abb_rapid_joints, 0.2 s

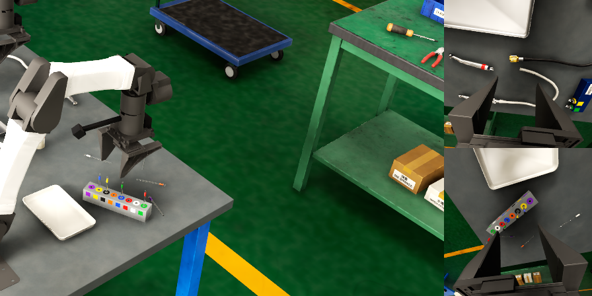R joints 1 25 76 80 91 3, 397 -295 115, -1 -1 -100, 4 100 -1, 75. L joints 0 27 75 81 88 0, 397 294 109, -4 -3 -100, 0 100 -3, 75. Camera -412 -1332 1148, 61 54 -58, 73 -67 14
T_ROB_R: MoveAbsJ [0.8,24.9,75.6,80.0,90.7,3.1], vmax, fine, tool0;
T_ROB_R: g_MoveTo 75.0;
T_ROB_L: MoveAbsJ [0.2,26.8,74.7,80.9,88.4,-0.1], vmax, fine, tool0;
T_ROB_L: g_MoveTo 75.0;

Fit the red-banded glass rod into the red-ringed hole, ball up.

T_ROB_R: g_MoveTo 61.3;
